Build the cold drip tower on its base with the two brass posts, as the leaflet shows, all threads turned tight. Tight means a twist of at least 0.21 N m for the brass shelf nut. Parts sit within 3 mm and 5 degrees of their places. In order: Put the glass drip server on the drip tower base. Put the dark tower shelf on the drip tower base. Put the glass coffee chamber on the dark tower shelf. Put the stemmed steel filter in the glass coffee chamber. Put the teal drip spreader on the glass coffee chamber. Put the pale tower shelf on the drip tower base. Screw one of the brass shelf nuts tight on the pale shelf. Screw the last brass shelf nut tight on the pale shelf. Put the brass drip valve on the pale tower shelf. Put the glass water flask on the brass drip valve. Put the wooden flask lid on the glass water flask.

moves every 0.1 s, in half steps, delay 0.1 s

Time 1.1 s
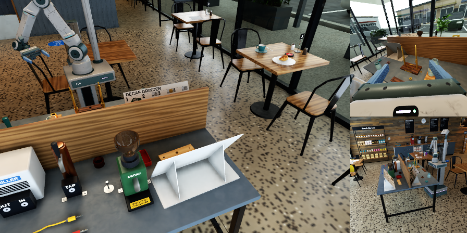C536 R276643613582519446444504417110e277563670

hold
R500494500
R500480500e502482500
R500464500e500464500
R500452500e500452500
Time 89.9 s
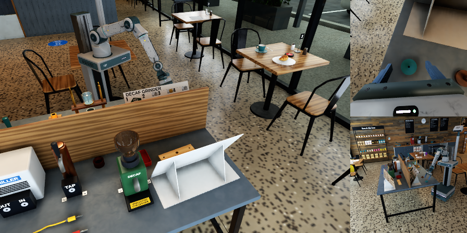C536 R485721623536584460427499432090e419606683

hold
hold
hold
R502522496
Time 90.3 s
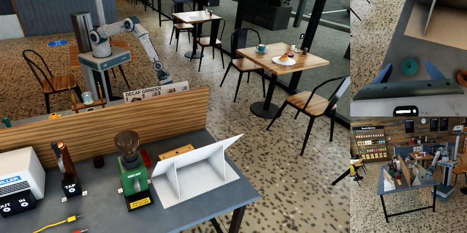C536 R486721623536584460427499432090e419606683

R502542494
R500552494500498500500
R500542496
R500538498
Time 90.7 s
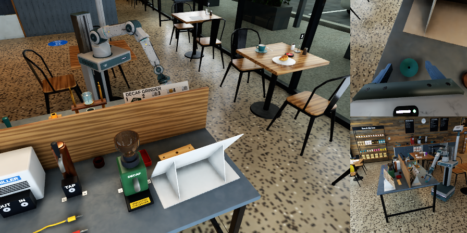C536 R486729622536584460427499431090e420612683

R502536500
R500524500
hold
hold
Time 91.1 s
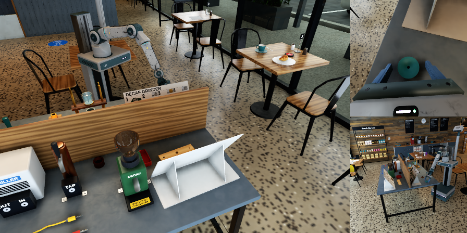C536 R486735622537584460427499431090e422618683

R500500500500500500460
R500500500500500500460
R500500500500500500460
R500500500500500500490
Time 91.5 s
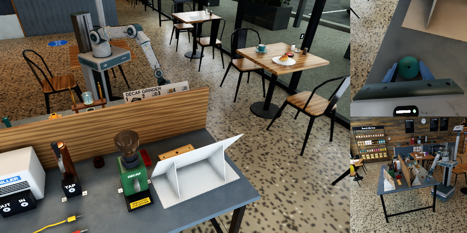C536 R486735622537584460427499431056e422618683

R500500500500500500490
R500500500500500500490
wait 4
R492480498
R480460494
R452444486
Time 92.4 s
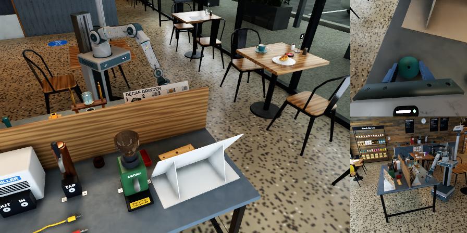C536 R485732621537584460427499431056e422617683

R426444478
R412444474
R406444472
R406446474
